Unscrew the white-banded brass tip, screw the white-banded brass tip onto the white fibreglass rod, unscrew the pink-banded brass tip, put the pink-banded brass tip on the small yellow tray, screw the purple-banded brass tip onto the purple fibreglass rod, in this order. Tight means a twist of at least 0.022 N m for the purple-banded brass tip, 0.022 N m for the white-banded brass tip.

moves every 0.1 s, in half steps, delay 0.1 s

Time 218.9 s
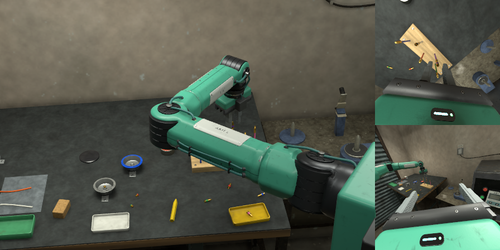C535 R687723548435508576576497565110e724800463 L526785659500599510564492577026e482723571

L501498497487412494500
L501498497490432499500
L501498497493456500500
L501496497497478499500
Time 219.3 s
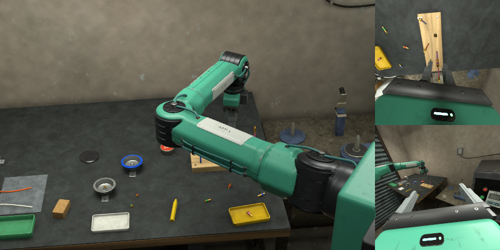C535 R687723548435508576576497565110e724800463 L526785659500600502516498599026e484724574

hold
hold
hold
L499504498500500500494
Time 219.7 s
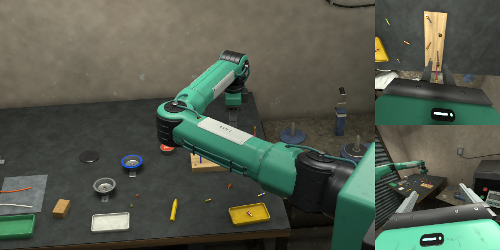C535 R687723548435508576576497565110e724800463 L526785659500600500506500600026e484724575

L499510498
L499508498
L501502497500500500480
L501498497
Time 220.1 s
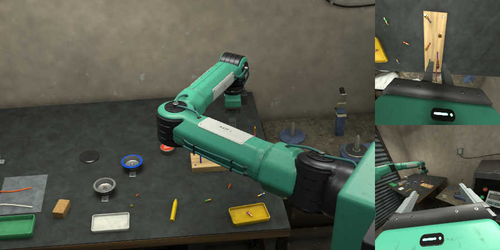C535 R687723548435508576576497565110e724800463 L526787659500600500506500600010e485724575

hold
hold
L501498497500508500500
L501498497500550500500
L501498497500594500500
